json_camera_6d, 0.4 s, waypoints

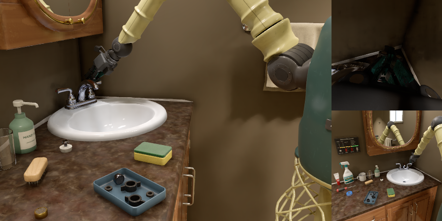R -345 -147 1369, -71 52 48, 56 0 83, 0. Camera 397, 1 -95 -31
{"arm": {"position": [-0.345, -0.147, 1.369], "rotation": [-0.432, -0.854, 0.289, 0.559, -0.002, 0.829], "gripper": 0.000}}

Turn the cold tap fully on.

{"arm": {"position": [-0.346, -0.145, 1.371], "rotation": [-0.433, -0.853, 0.291, 0.560, -0.001, 0.828], "gripper": 0.000}}
